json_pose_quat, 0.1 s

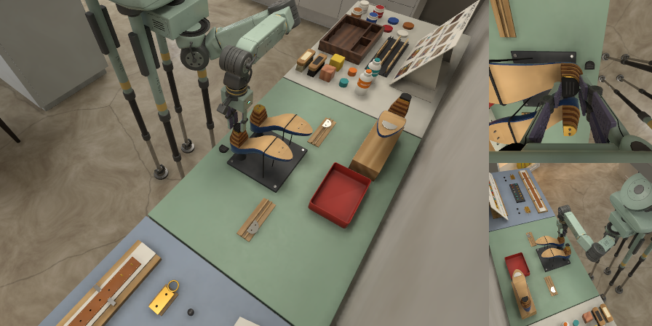R 563 -186 985, 0 1 -100, -100 0 0, 30. Base. Camera 979 -734 1732, -33 47 -82, 82 58 0
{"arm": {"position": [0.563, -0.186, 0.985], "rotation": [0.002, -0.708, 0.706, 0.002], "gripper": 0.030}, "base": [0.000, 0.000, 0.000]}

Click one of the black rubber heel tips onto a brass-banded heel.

{"arm": {"position": [0.564, -0.185, 0.982], "gripper": 0.018}}
